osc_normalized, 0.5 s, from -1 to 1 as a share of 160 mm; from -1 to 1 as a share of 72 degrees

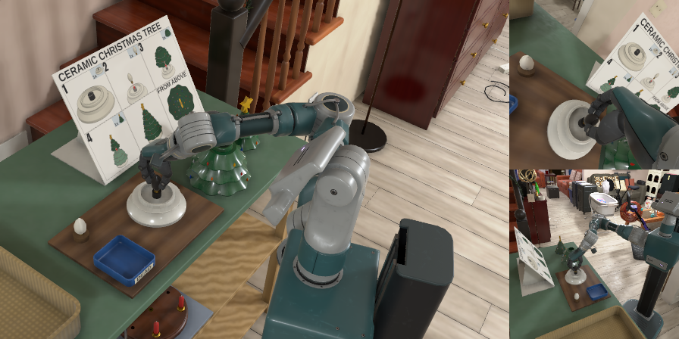R 450 -355 95, -1 -2 -100, 91 -41 0, 20, tips 16 29 124, 23 64 125, 6 64 124, -10 41 57, -21 41 52. Camera 84 654 1075, 10 -75 -65, -97 -23 11

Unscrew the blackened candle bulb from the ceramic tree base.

[-0.011, 0.004, -0.005, -0.001, 0.004, 0.698, 0.89, -0.009, -0.004, -0.004, 0.000, 0.000, 0.000, 0.000, 0.000, 0.000, 0.000, 0.000, 0.000, 0.000, 0.000, 0.000]
